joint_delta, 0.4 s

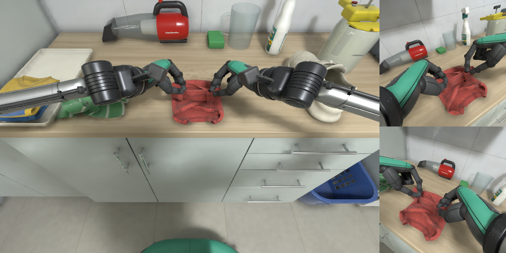R joints 66 62 -71 124 37 -38 72, 509 -72 955, 18 49 -85, 94 17 30, 0, tips 16 42 123, 24 55 125, 6 55 124, -10 43 56, -22 42 51. L joints 79 55 -86 122 31 -40 85, 512 27 956, 18 -50 -85, -94 16 -29, 0, tips 16 -45 122, 23 -53 124, 6 -55 124, -11 -43 56, -22 -42 51. Torso joints 249. Base. Head 0 46. Camera 131 0 1293, 60 0 -80, 0 -100 0

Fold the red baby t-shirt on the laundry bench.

R459516497524425522538500t500504499i499497499m500498499r500500500l500500500 L453511505522420505535501t501488495i499506498m500507497r500500500l500500500
